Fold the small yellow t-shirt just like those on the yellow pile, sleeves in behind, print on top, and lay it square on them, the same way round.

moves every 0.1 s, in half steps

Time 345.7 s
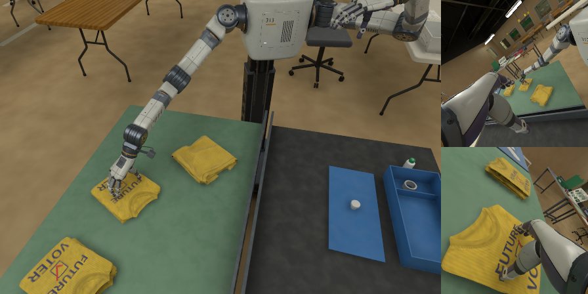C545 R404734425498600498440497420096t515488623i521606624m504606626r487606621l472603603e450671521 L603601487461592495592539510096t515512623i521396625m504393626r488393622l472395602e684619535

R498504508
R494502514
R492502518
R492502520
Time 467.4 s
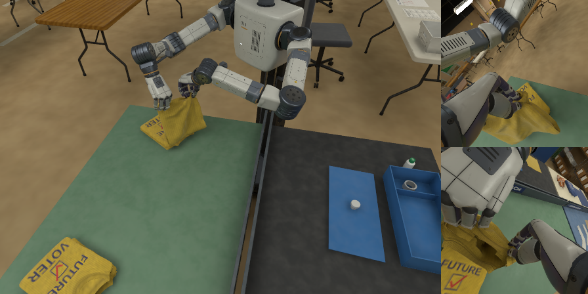C545 R439682490487598512565517426001t516536625i521551626m505552625r487548622l472549610e441658575 L465682512487599512565517426000t515465624i521452625m504451627r487453622l472451609e560657460

R470492520506492508500 L468494526504494506500
R468492522506492508500 L464494529504494508500
R464492525506492508500 L462492529504492508500
R460494527506492508500 L458494531506492508500e470498510
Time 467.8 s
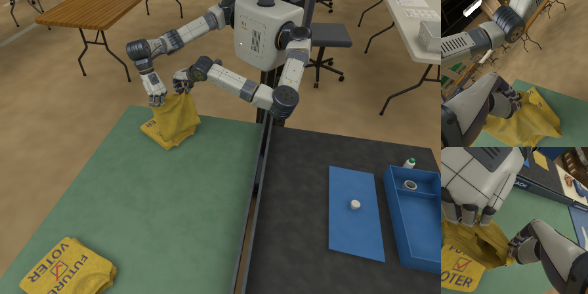C545 R432681495481597515568524431001t516536625i521551626m505552625r487548622l472549610e439655576 L458681518482597514568522430000t515465624i521452625m504451627r487453622l472451609e555658462

R458494529506492508500 L455494535506492508500
R456496533506492510500e482480520 L453494537506492510500
R457496535506490510500e478474524 L451496539506490510500
R453496535506492510500e480474522 L451498541506490510500
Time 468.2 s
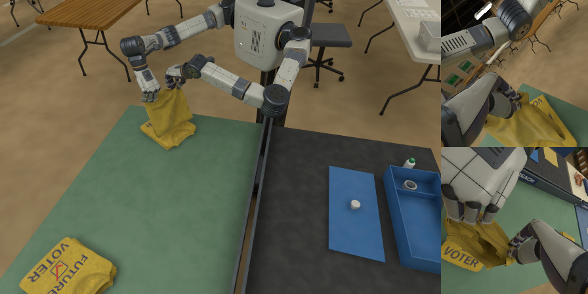C545 R424680501475595517570530435001t516536625i521551626m505552625r487548622l472549610e436651580 L449680524476596517570529434000t515465624i521452625m504451627r487453622l472451609e548658465

R453498535506494508500 L449498541506492510500
R453500537504496506500 L449498541506494508500
R451500539504496506500 L447500543504496506500
R449500539504498506500 L447500545502498506500
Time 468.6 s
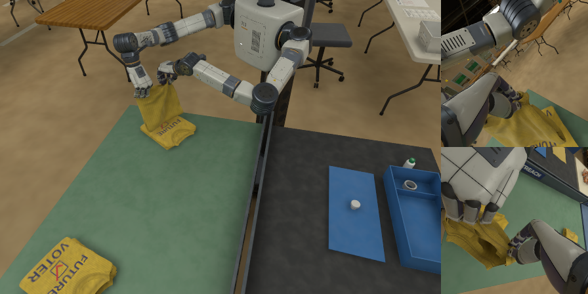C545 R413680509469593519571536439001t516536625i521551626m505552625r487548622l472549610e433649584 L436680534470593519571535439000t515465624i522452625m504450627r487453622l472451609e539660470

R451502539504498506500 L447502543502498506500
R453502539504498504500 L449502541504498506500
R455502539504498504500 L451502541504498506500
R455502537502498506500 L453502541504498506500
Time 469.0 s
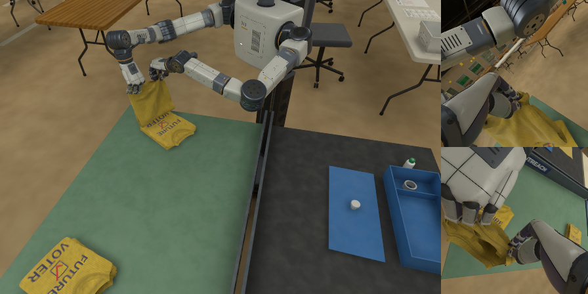C545 R403680517466592521570540441001t516536625i521551626m505552625r487548622l472549610e431648588 L426680543466592521570539440000t515465624i522451625m504450627r487453622l472451609e529661478

R457504535502498506500 L455502539502498506500e462496533
R459504535502498504500 L457504537502498506500
R464502533502498504500 L459502535502498506500
R466502529502500504500 L464504533502498504500
